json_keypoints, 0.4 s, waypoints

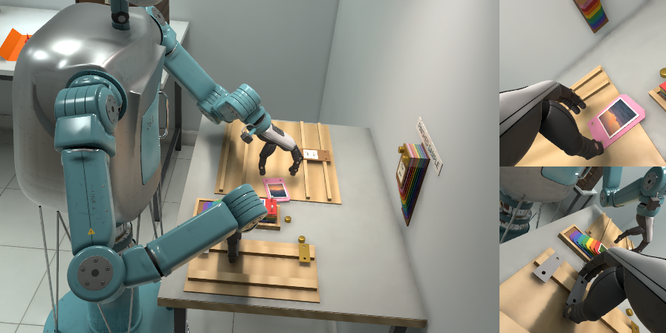R 367 -231 17, -1 0 -100, -2 100 1, 56, tips 15 10 125, 21 81 125, 4 81 126. L 463 49 37, 0 -1 -100, -98 -21 0, 65, tips 15 -7 125, 21 -87 125, 4 -87 125. Base. Camera 390 -1080 808, 0 83 -56, 100 5 7
{"right": {"points": [367.1, -231.2, 136.8, 367.3, -268.5, 16.6, 365.7, -192.7, 17.0], "thumb": [15.3, 10.4, 124.7], "index": [21.0, 80.8, 125.4], "middle": [4.4, 81.4, 125.6]}, "left": {"points": [462.5, 50.2, 157.3, 421.2, 40.6, 37.3, 504.1, 58.4, 37.3], "thumb": [14.7, -6.9, 124.6], "index": [21.2, -86.8, 125.3], "middle": [3.9, -86.8, 125.1]}, "base": [0.0, 0.0, 0.000]}

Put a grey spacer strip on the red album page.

{"right": {"points": [373.1, -221.7, 162.6, 373.2, -251.5, 42.5, 371.9, -190.8, 42.8], "thumb": [15.2, 14.3, 124.7], "index": [21.0, 79.1, 125.4], "middle": [4.4, 79.3, 125.6]}, "left": {"points": [462.5, 50.1, 157.3, 420.9, 40.5, 37.3, 504.4, 58.4, 37.3], "thumb": [14.8, -7.5, 124.5], "index": [21.2, -86.9, 125.3], "middle": [4.0, -86.5, 125.1]}}
